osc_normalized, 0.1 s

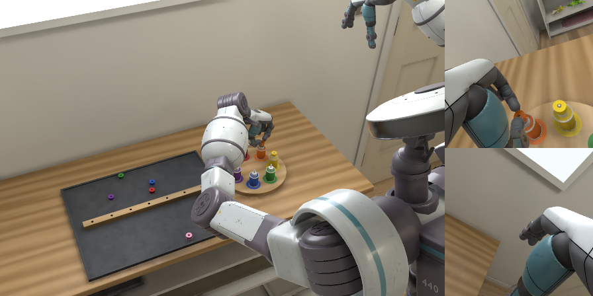R 695 -401 531, 0 0 -100, 99 -14 0, 119, tips 21 -14 152, 30 130 154, 6 130 155. L 827 -147 89, -6 -7 -100, -34 94 -4, 4, tips 24 -40 133, 27 -74 136, 9 -55 84. Camera -356 694 1272, 66 -38 -64, -49 -87 1

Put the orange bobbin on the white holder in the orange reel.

[0.000, 0.000, 0.000, 0.000, 0.000, 0.000, -1.00, 0.000, 0.000, 0.000, 0.000, 0.000, 0.000, 0.000, 0.000, 0.000, 0.001, 0.000, -0.012, 0.000, 0.000, 0.000, 0.99, 0.000, 0.000, 0.000, 0.000, 0.000, 0.000, 0.000, 0.000, 0.000]
